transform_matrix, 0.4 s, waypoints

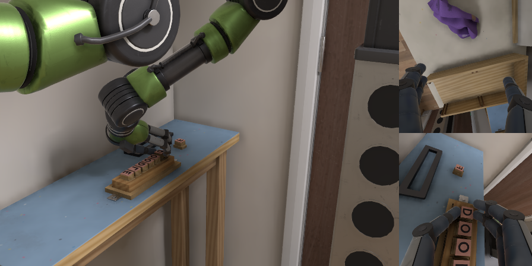R 398 -19 50, -12 -77 -63, -91 -17 38, 19, tips 0 -16 146, 12 21 145, -12 19 149. L 281 728 218, 4 2 -100, 94 -33 3, 126, tips 0 75 145, 12 -74 147, -12 -74 147. Base. Camera -194 788 484, 47 -80 -37, -86 -51 0
right matrix: 0.396 -0.910 -0.119 0.398 -0.619 -0.169 -0.767 -0.019 0.678 0.378 -0.630 0.050; gripper: 0.019; thumb: 0.000 -0.016 0.146; index: 0.012 0.021 0.145; middle: -0.012 0.019 0.149
left matrix: 0.334 0.942 0.038 0.281 0.942 -0.335 0.018 0.728 0.030 0.030 -0.999 0.218; gripper: 0.126; thumb: 0.000 0.075 0.145; index: 0.012 -0.074 0.147; middle: -0.012 -0.074 0.147
base: 0.000 0.000 0.000

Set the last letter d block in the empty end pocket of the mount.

right matrix: 0.396 -0.910 -0.119 0.398 -0.619 -0.169 -0.767 -0.019 0.678 0.378 -0.630 0.060; gripper: 0.037; thumb: 0.000 -0.026 0.146; index: 0.012 0.030 0.147; middle: -0.012 0.026 0.147
left matrix: 0.334 0.942 0.040 0.281 0.942 -0.335 0.019 0.728 0.031 0.031 -0.999 0.219
